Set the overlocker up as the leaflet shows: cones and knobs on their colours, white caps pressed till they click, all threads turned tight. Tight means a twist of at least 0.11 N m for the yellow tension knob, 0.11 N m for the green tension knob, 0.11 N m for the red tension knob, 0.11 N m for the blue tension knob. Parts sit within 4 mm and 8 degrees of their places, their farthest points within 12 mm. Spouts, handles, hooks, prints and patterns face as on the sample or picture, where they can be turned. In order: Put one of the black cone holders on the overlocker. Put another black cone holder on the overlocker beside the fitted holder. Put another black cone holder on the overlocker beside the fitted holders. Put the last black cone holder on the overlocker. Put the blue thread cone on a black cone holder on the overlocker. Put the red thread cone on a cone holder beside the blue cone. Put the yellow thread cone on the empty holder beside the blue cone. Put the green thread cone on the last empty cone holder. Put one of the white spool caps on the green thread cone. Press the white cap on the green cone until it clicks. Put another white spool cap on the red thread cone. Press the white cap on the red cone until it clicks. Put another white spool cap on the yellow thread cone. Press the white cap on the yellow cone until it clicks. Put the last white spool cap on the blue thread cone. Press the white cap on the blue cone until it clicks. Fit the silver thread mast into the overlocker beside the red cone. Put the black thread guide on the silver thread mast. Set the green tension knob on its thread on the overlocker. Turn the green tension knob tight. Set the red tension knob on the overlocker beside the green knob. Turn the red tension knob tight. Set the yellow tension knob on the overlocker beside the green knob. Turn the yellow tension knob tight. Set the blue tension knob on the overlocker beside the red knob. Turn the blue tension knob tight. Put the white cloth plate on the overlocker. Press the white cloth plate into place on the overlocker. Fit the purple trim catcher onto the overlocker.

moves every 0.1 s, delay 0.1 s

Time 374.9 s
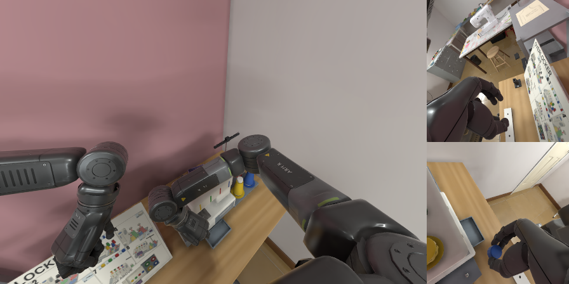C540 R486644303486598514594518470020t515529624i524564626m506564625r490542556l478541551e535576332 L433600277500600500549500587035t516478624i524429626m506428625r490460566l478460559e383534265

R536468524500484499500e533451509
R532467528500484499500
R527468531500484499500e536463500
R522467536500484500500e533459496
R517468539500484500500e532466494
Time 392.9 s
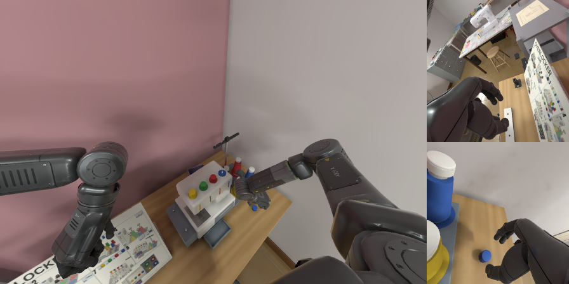C540 R555680343500600501598500518050t515515624i523579625m506580625r490540566l478539559e584578326 L433600277500600500549500587035t516478624i524429626m506428625r490460566l478460559e382534265

R499511499500499500500
hold
R500499499500500500500
hold
R500500499t500503500i500497500m500497500
R500504499t500505500i500495500m500495500
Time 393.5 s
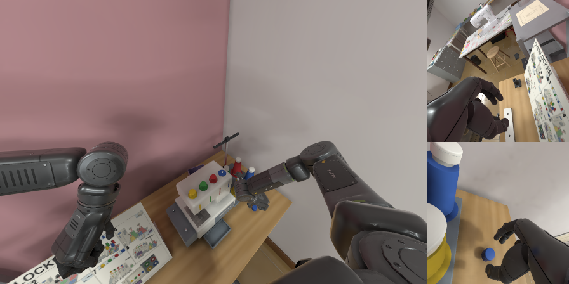C540 R555684343500600500598500519050t515515624i523579625m506580625r490540566l478539559e582581326 L433600277500600500549500587035t516478624i524429626m506428625r490460566l478460559e383534265

R500508499501500500500m500495500
R500511499t500504500i500495500m500495500
R500512499501500500500t500504500i500495500m500495500
R500510499i500495500m500495500
R500506499t500503500i500495500m500495500
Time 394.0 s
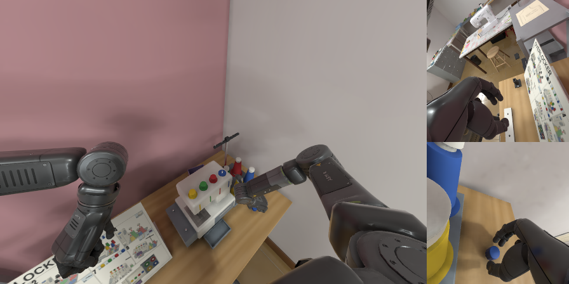C540 R555690343500600501598500519034t515522624i523571625m506571625r490540566l478539559e580585325 L433600277500600500549500587035t516478624i524429626m506428625r490460566l478460559e383534265

R500502499t500503500i500495500m500495500
Rt500504500i500495500m500495500
Ri500495500m500495500
Rt500504500i500495500m500495500
Rt500504500i500494500m500495500
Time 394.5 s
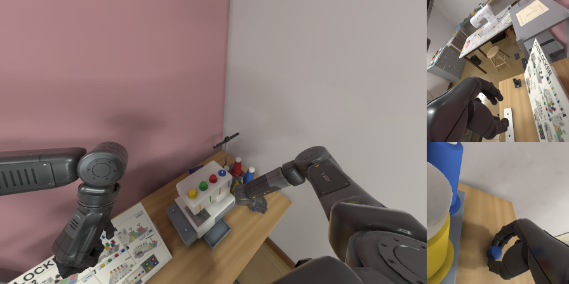C540 R555691343500600501598500519023t515525624i524564626m506564625r490540566l478539559e580585325 L433600277500600500549500587035t516478624i524429626m506428625r490460566l478460559e383534265

Rt500501500i500499500m500499500
Rt500506499i500497499m500498499r500500499
Rt501512497i499496498m500496498r500500497l501501498
Rt501516496i499493498m499494497
Rt501514496r500500497l501501497
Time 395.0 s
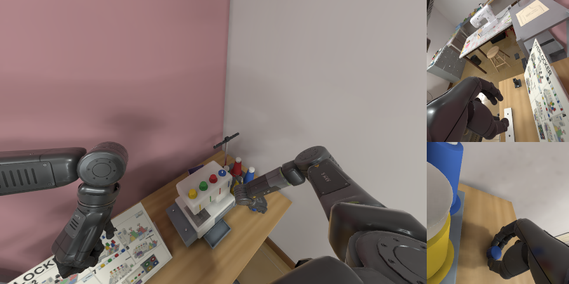C540 R555691343500600501598500519021t515527624i524562625m507563625r490540565l479539558e580585325 L433600277500600500549500587035t516478624i524429626m506428625r490460566l478460559e383534265

Rt501515496i499492498m500492497r500500497
R499497499r500500497l500500498
R499488499r500500497l500500498
R500477499r500500497l500500498
R500462500
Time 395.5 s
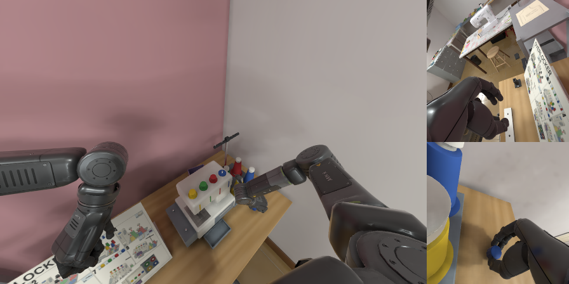C540 R555688343500600501598500519020t516527624i524562626m507562625r490540560l479540555e581584325 L433600277500600500549500587035t516478624i524429626m506428625r490460566l478460559e383534265

R497451500500498500500r500501497l500501498
R490448502500493500500
R482448504500488500500
R476450506500485500500r500501499l500501498e499472506
R472451507499482500500
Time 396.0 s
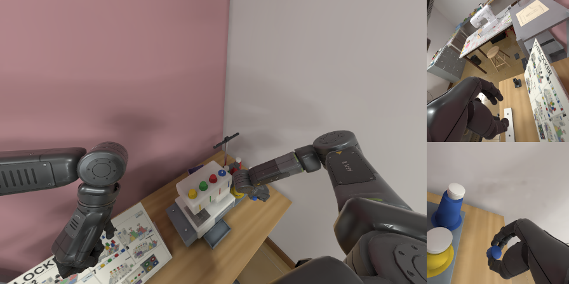C540 R550662345499600502595500531020t516527624i524562626m507562625r490541557l478541552e588571326 L433600277500600500549500587035t516478624i524429626m506428625r490460566l478460559e382534265

R471452507499481499500
R471453507500481499500i498492497r499501499
R470454507500481500500
R471457507500481500500
R472463507500481500500
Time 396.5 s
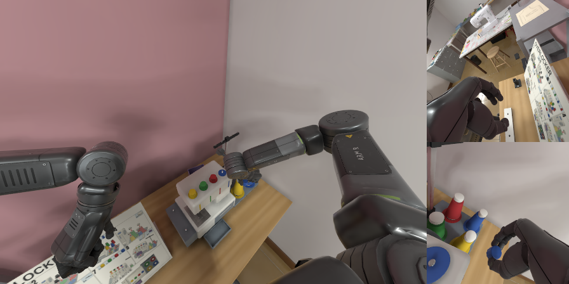C540 R533635349499600501576500565020t516527624i524562625m507562625r490542556l478542551e585554329 L433600277500600500549500587035t516478624i524429626m506428625r490460566l478460559e383534265

R471469507500481500500
R471476507500481500500
R471480507500481500500
R472482507500481500500
R473485507500482500500
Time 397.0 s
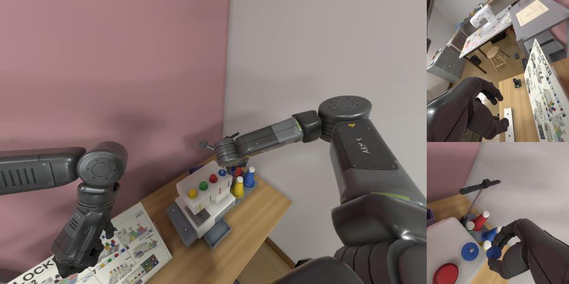C540 R517622354500600500548500588020t516527624i524562625m507562625r490542556l478542551e579546330 L433600277500600500549500587035t516478624i524429626m506428625r490460566l478460559e383534265

R478490506500486500500
R485497503500490500500e493495502
R492506501
R498514500501498501500
R500512499
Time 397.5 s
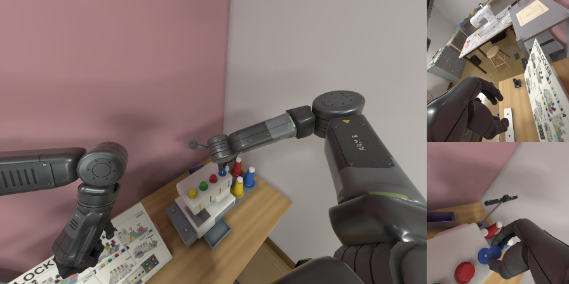C540 R510622356500600500533500594020t516527624i524562625m507562625r490542556l478542551e576545332 L433600277500600500549500587035t516478624i524429626m506428625r490460566l478460559e383534265

hold
hold
hold
R500498499501500500500
R500498500503500501500
R501500500
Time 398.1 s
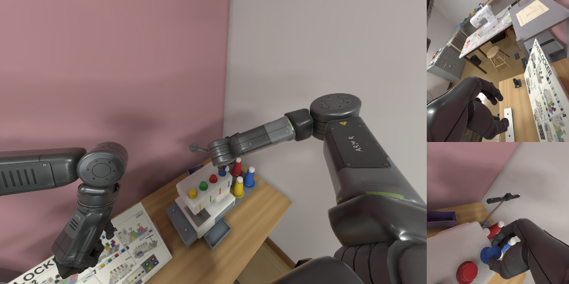C540 R510624356499600501532499595020t516527624i524562625m507562625r490542556l478542551e575547332 L433600277500600500549500587035t516478624i524429626m506428625r490460566l478460559e383534265

R501502499502501501500
R500504498
R500506498
R500507499
R500506499
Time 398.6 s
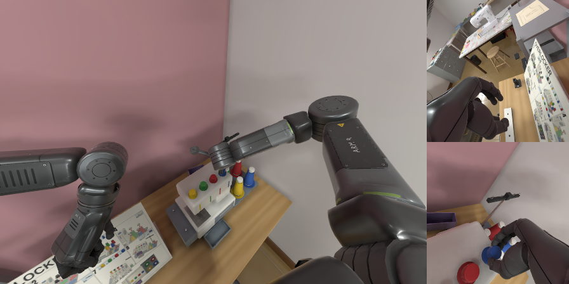C540 R510627356498600504533497594020t516527624i523562625m507562625r490542556l478542551e575549332 L433600277500600500549500587035t516478624i524429626m506428625r490460566l478460559e383534265

hold
R500500499
hold
hold
R500499499498502499500t502521494i499489497m499489496r500501500
R500499499496506498500t502523493i498488496m499488495
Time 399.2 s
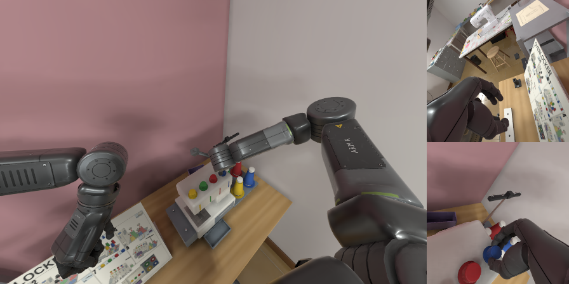C540 R510628356498600503533497594020t516527624i524562625m507562625r490542556l478542551e575549332 L433600277500600500549500587035t516478624i524429626m506428625r490460566l478460559e383534265

R500499499497517499500i498488496
R500500499499529500500t502522493m499489495
R500499499500541500500
R500499498500548500500t502520494i498490497m499490496e467507507
R500500498500550499500e463494505
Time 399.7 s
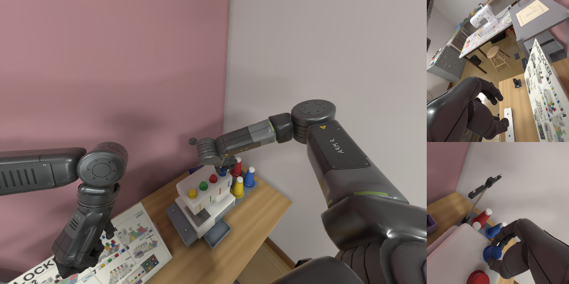C540 R510628356499600500581500559019t515528624i524562625m506562625r490543556l478542551e563553335 L433600277500600500549500587035t516478624i524429626m506428625r490460566l478460559e383534265

R500500499500552499500t502519494m500491496e466489503
R500499499500552500500e473493501
R500499499500551501500t502518495i499490497
R500499499500552501500
R500499499500551501500
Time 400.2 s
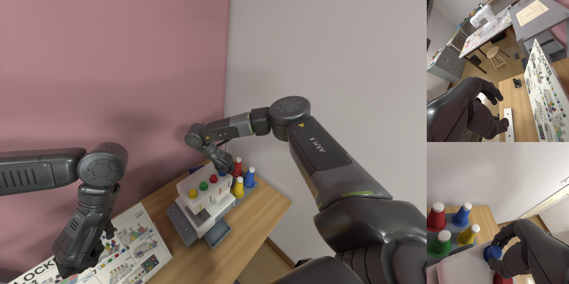C540 R510628356500600500594500466019t515528624i524562626m506562625r490543556l478542551e551552336 L433600277500600500549500587035t516478624i524429626m506428625r490460566l478460559e383534265

R500499500500551500500e503511500
R500499500500551500500
R500499500500552501500
R501499500501551501500t502516496i498490497
R501499500501551500500
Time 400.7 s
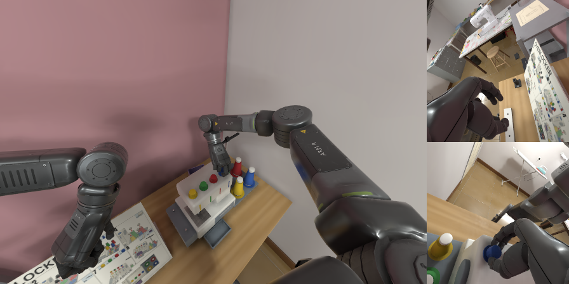C540 R510628356500600500534500406019t515528624i524562626m506563625r490543556l478542551e555557336 L433600277500600500549500587035t516478624i524429626m506428625r490460566l478460559e383534265

R500500500500552501500
R501499500501552501500t502515496i498491497m499491497
R501499500501551500500
R501499500501551500500
R501499500501552501500m500492497
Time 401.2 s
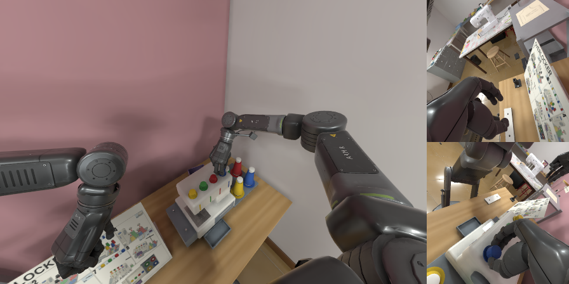C540 R510628356501600499441500419019t516528624i524562626m506562626r490543556l478542551e575559332 L433600277500600500549500587035t516478624i524429626m506428625r490460566l478460559e383534265

R501499500501552501500t501514496
R501499500501550501500
R501499499501544501500e528484484
R501499499502536500500
R501499499501521500500
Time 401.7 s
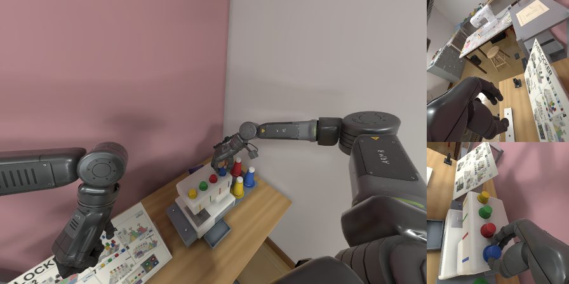C540 R510628356500600499400500501020t516528624i524562626m506562626r490543556l478542551e596552323 L433600277500600500549500587035t516478624i524429626m506428625r490460566l478460559e383534265

hold
hold
Rt501515496
Rt500512497i499493498m500494498
R501497499501498500500t500504499i499498499m500498499
R501495499501494500500t500499500i500501500m500501500
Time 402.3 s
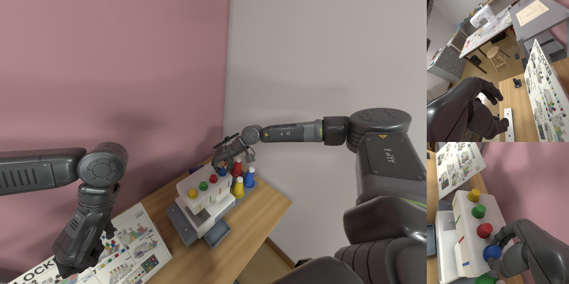C540 R510628356500600499400500507020t516528624i524563626m506563626r490543556l478542551e597551322 L433600277500600500549500587035t516478624i524429626m506428625r490460566l478460559e383534265

R501496499501482500500t500498500i500501500m500501500
R500497499501470500500t500497500i500501500m500501500
R500499498500459499500t500497500i500501500m500502500
R500499498500451499500t500495500i499506499m500507499r500499501l500499501
R500499498500448500500t500494500i499508499m500509499r500500503
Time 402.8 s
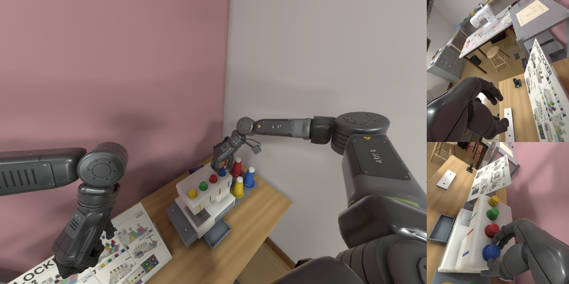C540 R510627356500600500410501457027t516525624i524567626m506566626r490543556l478542551e591555325 L433600277500600500549500587035t516478624i524429626m506428625r490460566l478460559e383534265

R499499498500447500500t499497500i499506499r500499504l500499504
R499499498500447500500i500502500m500503500r500499503l501497505
R500499499500447499500r500497504l501499506
R500499499501448499500m500499500r500498504
R500499499501448499500l500501503e459494507
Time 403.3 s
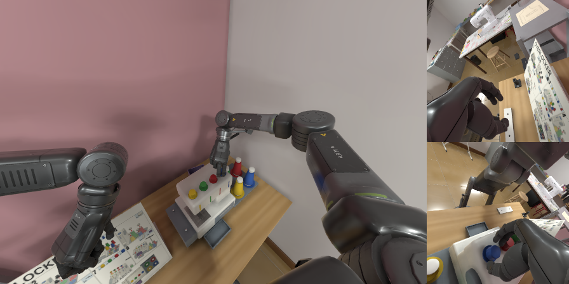C540 R510627356499600500486500401038t515521624i524573625m506574625r490540562l478539557e569559334 L433600277500600500549500587035t516478624i524429626m506428625r490460566l478460559e383534265

R501499499501447499500r500500502
R501499499501447499500r500500502
R500499499501447499500r500500502l501499501e476483501
R500499499501447499500
R501498499500448500500
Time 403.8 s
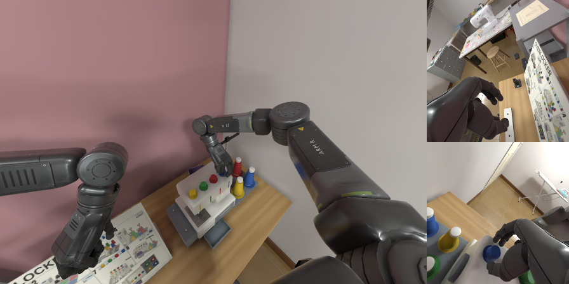C540 R510627356500600500575500434037t515521624i524573625m506573625r490540565l479539559e552554336 L433600277500600500549500587035t516478624i524429626m506428625r490460566l478460559e383534265

R501499499500448500500e498485499
R501499500500448500500
R501499499500448500500
R501499499500448500500
R500499499500448500500
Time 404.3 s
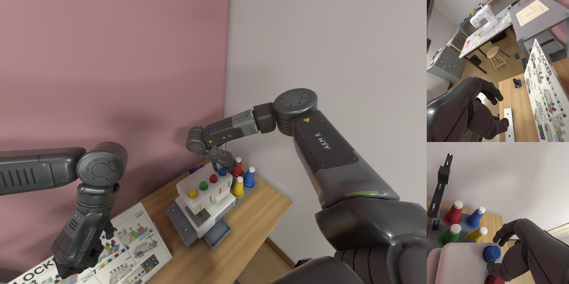C540 R510627356500600500596500527037t515521624i524573625m506573625r490540566l479539560e553546335 L433600277500600500549500587035t516478624i524429626m506428625r490460566l478460559e383534265

R500499499501449500500
R501499499501448500500
R501499499500448500500e540495492
R500499499500448500500e550507489
R501499500500448500500e554512485
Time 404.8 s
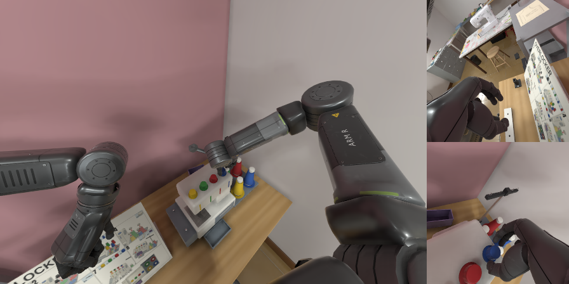C540 R510627356500600500531500595037t515521624i524573625m506573625r490540566l479539560e569540333 L433600277500600500549500587035t516478624i524429626m506428625r490460566l478460559e383534265

R501499500500450500500e554515481
R501498500500456501500e546516481
R501499499501464501500e534514483
R500498501501480501500
hold
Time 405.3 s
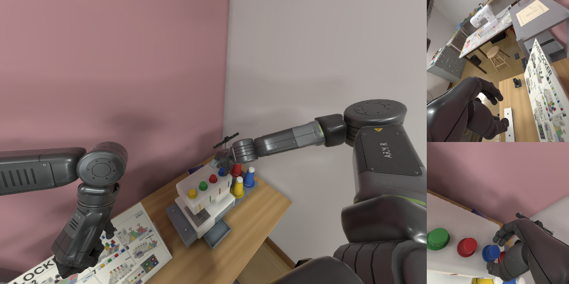C540 R510627356500600500453500588037t515521624i524573625m506573625r490540566l479539560e593547324 L433600277500600500549500587035t516478624i524429626m506428625r490460566l478460559e382534265

R499499500500499500500
hold
hold
R501500499t500503500i500497500m500497500
R500502498500501500500t500508500i500492500m500492500
R500502499500503500500t500503500i500497500m500497500
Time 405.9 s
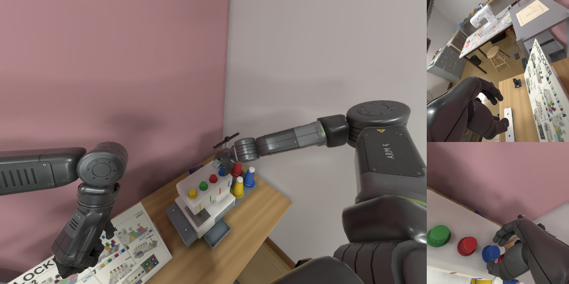C540 R510627356500600500451500587034t515522624i524571625m506572625r490540566l479539560e594548323 L433600277500600500549500587035t516478624i524429626m506428625r490460566l478460559e383534265

R500500499500506500500t501510498i499495499m500496499r500501499l500500499
R499499499500516500500t500501500i500498500m500498500r500501500l500501500
R499499498500528500500t500498500i500496500m500495500
R499499499500540500500i500502500r500500501
R499499499500548500500t501502500i500499500m500499500
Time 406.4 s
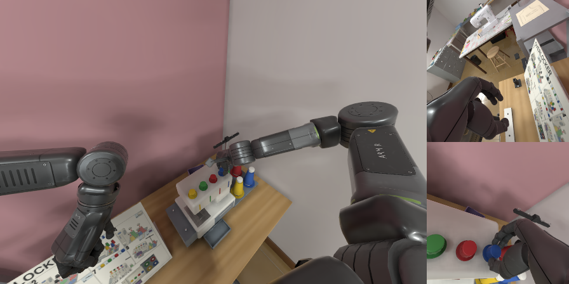C540 R510628356500600500481500598024t515526624i524566625m506565625r490541566l479540560e586550328 L433600277500600500549500587035t516478624i524429626m506428625r490460566l478460559e382534265

R499499499500551500500t502517496i499493498m500494497r500500498l500500498e456505519
R500499499500551499500t503530490i498485496m500488495r500500497
R500498499500550499500t504535485i498483494m499485492l501500497
R500498499500551499500r500500497e461505509
R501498499500551499500t505534486i498483494m499484493r500500497l501501498e461490506
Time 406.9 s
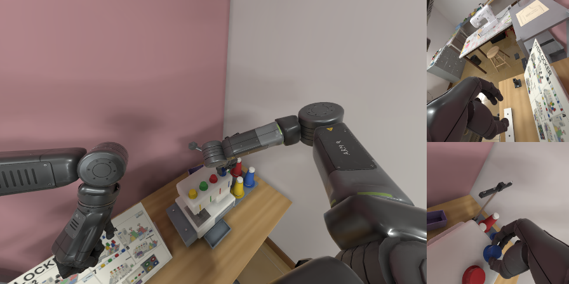C540 R510628356499600500561501579019t515529624i524564625m506563624r490540563l479540558e569554334 L433600277500600500549500587035t516478624i524429626m506428625r490460566l478460559e383534265

R501498500500551499500l500500498e463483504
R501498500500551500500t504532487m501485494r500500497l500500498e471491502
R501498500500551500500t504530488i497486495m501487494l500500498e478496501
R501498499500551500500t504526490i497487496m501488495r500501497l500501498
R501498500500551500500t503524491i497488496m500489495l500501498
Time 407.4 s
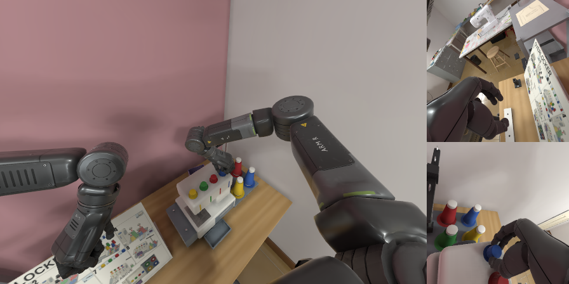C540 R510629356500600500600500496019t515529624i525563625m506563625r490540559l479540554e552550336 L433600277500600500549500587035t516478624i524429626m506428625r490460566l478460559e383534265

R501498500500551501500t503522493i498489497m499489496r500501498l500501498
R501498499500551501500t503521493m499490496l500501498
R501498499500550500500t502520494i498489497r500501499e511508500
R501499499500550500500t502519494i498490497m500491496
R501499499500551501500r499501499
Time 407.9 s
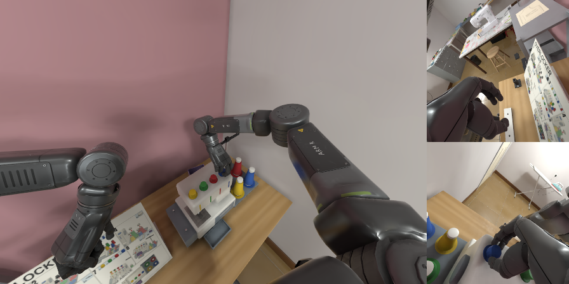C540 R510628356500600500554500416019t515529624i524564625m506563625r490542557l478542551e553556336 L433600277500600500549500587035t516478624i524429626m506428625r490460566l478460559e383534265

R501498499500550501500r499501499
R501498499500550500500t502519494m500492497
R501499499500551500500t503521493i498489496m500491496
R501498499501550500500
R501498499501551500500m500490496
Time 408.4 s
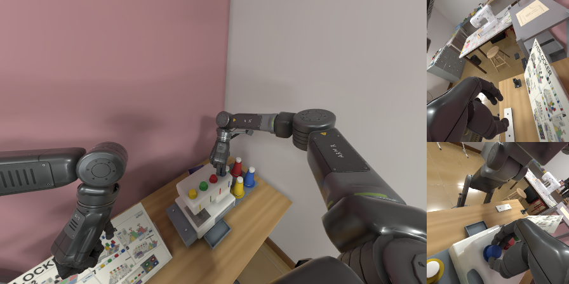C540 R510628356500600500454500411019t515529624i524564625m506563625r490543556l478542551e576558332 L433600277500600500549500587035t516478624i524429626m506428625r490460566l478460559e383534265

R501498499501551500500t503522492
R501498499501550501500t503523492i498488496
R501498499501547501500m500489495
R500498499501545500500
R500498499501539500500
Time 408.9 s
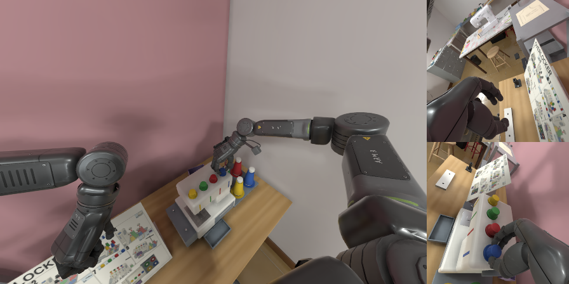C540 R510628356500600500401500483019t515530624i524564625m507564625r490543556l478542551e595554323 L433600277500600500549500587035t516478624i524429626m506428625r490460566l478460559e383534265

R500498498501534500500e508477493
R500498498501524500500
R500498498500512500500
Rt502520493m499490496
Rt502516495i498491497m499492497
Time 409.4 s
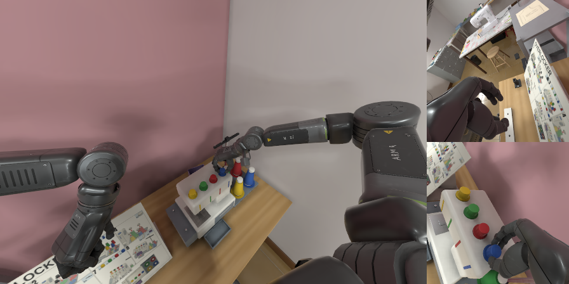C540 R510629356500600500404500527019t516529624i524564625m507564625r490543556l478542551e597547321 L433600277500600500549500587035t516478624i524429626m506428625r490460566l478460559e383534265

hold
hold
R500496499501498500500t501513497i498492498m500494498
R500494499501494500500t500505499i499497499m500497499
R500495499500483500500t500499500i501500500m500501500
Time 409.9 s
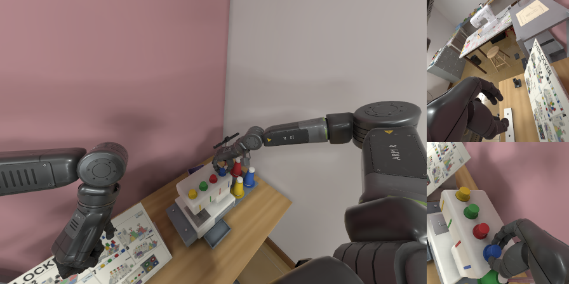C540 R510628356500600500404500526020t516529624i524565625m506564625r490543556l478542551e597547321 L433600277500600500549500587035t516478624i524429626m506428625r490460566l478460559e383534265

R500496499500471500500i500501500
R500497498500461500500t500498500i500501500m500502500
R500499498500456500500t500498500i500502500m500502500
R499500499500452500500t500495500i500504500m500505500r500500501l500500501
R499499499500449500500t499494500i500506500m500508499r500500503l501498503
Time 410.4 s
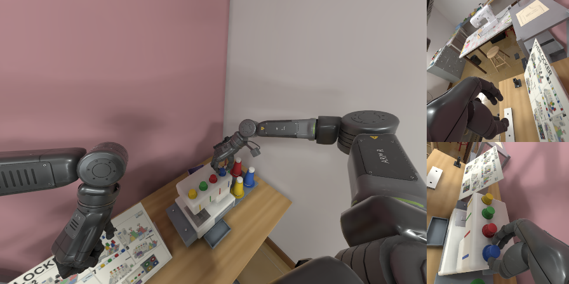C540 R510627356500600500407500462025t516527624i524567626m506567626r490543556l478542551e589556327 L433600277500600500549500587035t516478624i524429626m506428625r490460566l478460559e382534265

R499499498500448500500t499495500m500506500r500499504l500499503
R500499498500447500500m500503500r500498507l501498505
R500499498500448499500
R500499499501449499500r500500503l500500503
R500499499501448499500r500500502l500500502
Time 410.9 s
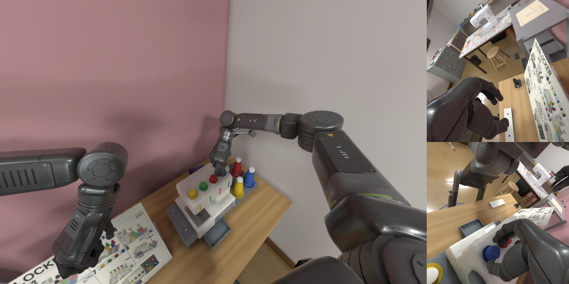C540 R510627356499600499478499402037t515521624i524573626m506574625r490541563l478539557e566559334 L433600277500600500549500587035t516478624i524429626m506428625r490460566l478460559e383534265

R501499499501448499500r500500502
R501499499501448499500e470493503
R501499500501448499500l501500501e475485502
R501499500501448499500
R501499499501449500500e485479500
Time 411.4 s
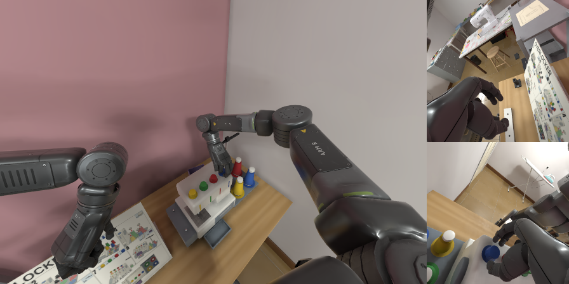C540 R510627356499600500561500421037t515521624i524573626m506574625r490541565l478539559e554556336 L433600277500600500549500587035t516478624i524429626m506428625r490460566l478460559e383534265

R501500499501449500500
R501498500500449500500e498479498
R501499499500448500500
R501499499500449500500
R501499499500449500500e519491498
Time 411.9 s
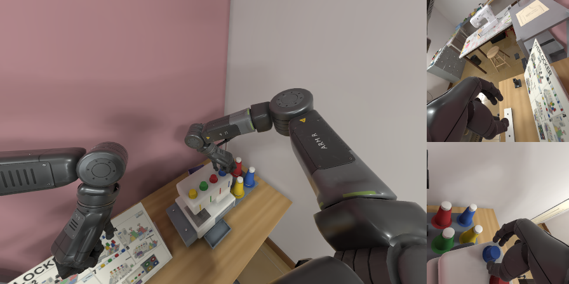C540 R510627356500600500600500506037t515521624i524573626m506574625r490541566l479540559e551545335 L433600277500600500549500587035t516478624i524429626m506428625r490460566l478460559e383534265

R500499499500450500500
R500499499501450500500
R501499499501449500500
R501499499500448500500e546504492
R500499499500450500500e553511488
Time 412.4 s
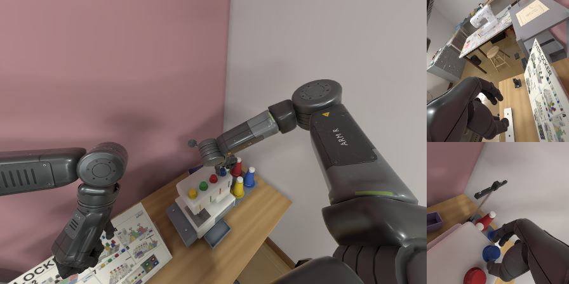C540 R510627356500600500552500586037t515521624i524573626m506574625r490541566l479540559e565539333 L433600277500600500549500587035t516478624i524429626m506428625r490460566l478460559e383534265

R501499500500456501500e549514486
R501498500500463500500
R500498500501477500500
R500500500501491501500
hold
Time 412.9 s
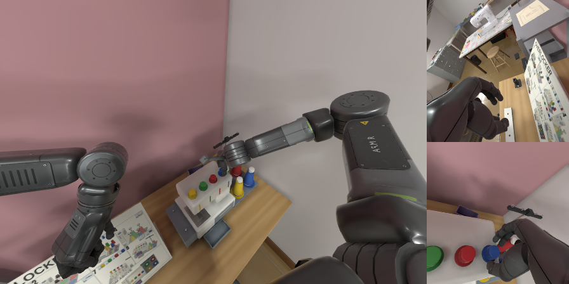C540 R510627356500600500479500598037t515521624i524573626m506574625r490541566l479540559e586544327 L433600277500600500549500587035t516478624i524429626m506428625r490460566l478460559e382534265

R500499499500501500500
hold
Rt500501500i500497500m500498500
R500500499t500507500i500492500m500493500
R500502499t500508500i500491500m500491500
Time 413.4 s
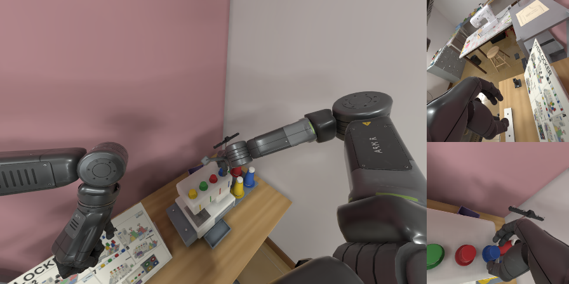C540 R510627356500600500479500598037t515521624i524573626m506573625r490541566l479540559e587544327 L433600277500600500549500587035t516478624i524429626m506428625r490460566l478460559e383534265

R500502499500502500500t500508499i499496499m500496499
R500501499500504500500t500499500i500498500m500499500
R500500499500515500500m500496500
R500500500500528500500t501512497i499492498m500493498r500500499l500500499
R499499499500540500500t503527491i498486495m500488495r500500497l500500497
